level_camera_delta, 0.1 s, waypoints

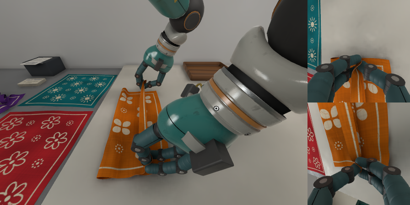R -8 198 91, -51 86 7, 86 51 -5, 0, tips 0 -4 144, 12 3 145, -12 5 145. L -34 198 360, -44 87 24, 89 46 -2, 0, tips 0 5 144, 12 -4 145, -12 -5 146. Base. Head 0 38. Camera 1035, 0 61 79, 100 0 0

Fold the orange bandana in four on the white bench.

R510505499499499502500t500509496i500494496m500492496 L509507502501500503500t500491495i500507497m500508497 B499499500 E500496
